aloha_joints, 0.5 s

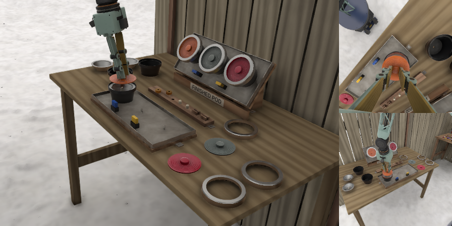R joints -10 48 111 -37 19 99, 786 68 139, 13 -18 -98, 81 58 0, 27. Torso joints 259. Base. Camera 106 -1147 679, 54 70 -46, 81 -59 5
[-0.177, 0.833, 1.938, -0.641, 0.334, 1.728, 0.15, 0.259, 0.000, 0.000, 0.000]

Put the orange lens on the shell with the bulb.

[-0.180, 0.852, 1.934, -0.629, 0.324, 1.732, 0.00, 0.259, 0.000, 0.000, 0.000]
